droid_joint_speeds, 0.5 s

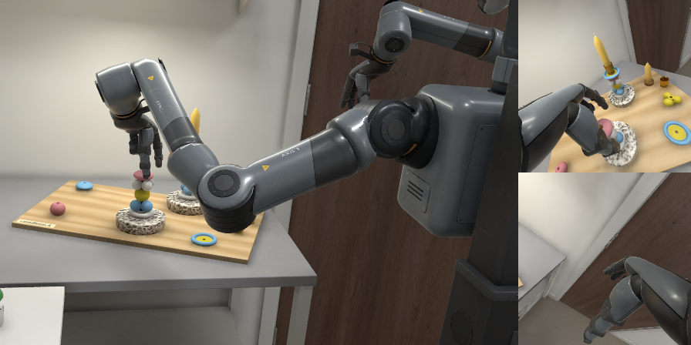R joints 101 38 -65 96 -110 93 -103, 499 87 1091, 0 0 -100, 100 0 0, 96, tips 17 -13 122, 29 106 123, 6 107 125, -18 107 121. L joints -14 60 43 97 89 -91 -23, 398 586 957, -7 -18 -98, -96 27 2, 42, tips 17 -6 124, 27 -86 125, 6 -44 70, -13 -40 62. Torso joints 606. Base. Camera -884 686 1382, 92 -25 -31, -22 -97 11

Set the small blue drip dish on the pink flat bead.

[0.00, 0.00, 0.00, -0.01, 0.00, 0.00, 0.00, 0.00, 0.000, 0.000, 0.000, 0.000, 0.000, 0.000, 0.000, 0.000, 0.000, 0.000, 0.000, 0.000, -0.51, -0.55, -0.01, 0.82, -0.24, 0.25, 0.01, 0.54, 0.000, 0.000, 0.000, 0.000, 0.000, 0.000, 0.000, 0.001, 0.007, 0.001, 0.000, 0.005, 0.000, 0.000, 0.000, 0.000]
